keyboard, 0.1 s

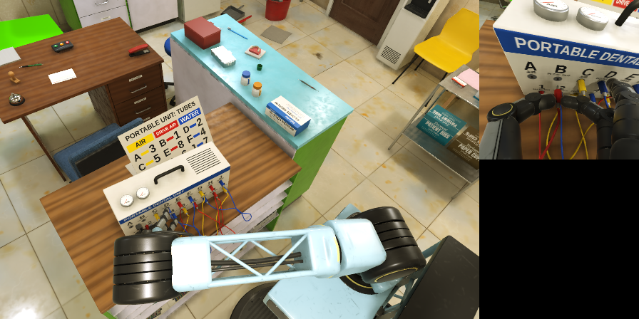R -251 1185 504, -31 62 73, 85 -16 50, 7, tips 0 -18 158, 30 95 176, 0 12 160, -30 106 172. Base. Camera 1303, 8 80 59, 100 -9 0

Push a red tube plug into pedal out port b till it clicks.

> a1 w2 i1 x7
